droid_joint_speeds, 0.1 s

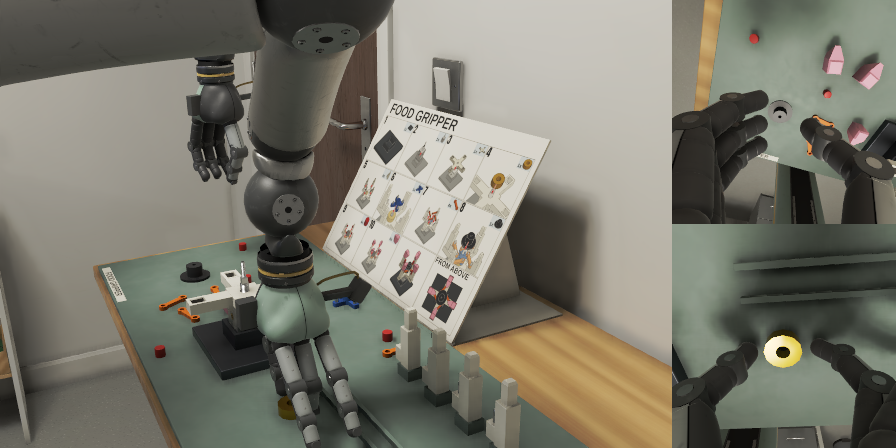R joints 101 35 -125 119 -60 -6 -101, 426 -174 29, 0 0 -100, 2 -100 0, 45, tips 0 -32 145, 23 102 129, 0 31 147, -23 102 129. L joints 118 50 -121 110 -77 13 -107, 500 294 179, 0 1 -100, 27 -96 -1, 28, tips 0 24 145, 23 -22 146, 0 -22 146, -23 -21 146. Torso joints 779. Base. Camera 172 -856 479, 40 86 -32, 90 -43 -4

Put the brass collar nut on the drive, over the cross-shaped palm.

[0.00, 0.00, 0.00, 0.00, 0.00, 0.00, 0.00, 0.75, 0.000, 0.041, 0.000, 0.000, 0.000, 0.000, 0.000, -0.041, 0.000, 0.000, 0.000, 0.000, 0.00, 0.00, 0.00, 0.00, 0.00, 0.00, 0.00, 0.78, 0.000, 0.000, 0.000, 0.000, 0.000, 0.000, 0.000, 0.000, 0.000, 0.000, 0.000, 0.000, 0.000, 0.000, 0.000, 0.00]
